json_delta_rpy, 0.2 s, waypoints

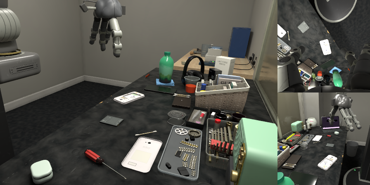R 230 -366 984, 0 0 -100, 62 79 0, 119, tips 0 -75 176, 30 123 158, 0 67 178, -30 123 158. Camera -440 -765 1089, 87 35 -34, 39 -92 4

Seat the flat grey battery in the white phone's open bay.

{"arm": {"position": {"x": -7.8, "y": -4.6, "z": -5.0}, "rotation": {"roll": 0.0, "pitch": 0.0, "yaw": -18.0}, "grip": 0.67, "thumb": {"thumb_x": 0.0, "thumb_y": 7.5, "thumb_z": 0.0}, "index": {"index_x": 0.0, "index_y": 1.7, "index_z": -1.2}, "middle": {"middle_x": 0.0, "middle_y": -12.2, "middle_z": 0.0}, "ring": {"ring_x": 0.0, "ring_y": 1.7, "ring_z": -1.2}}}
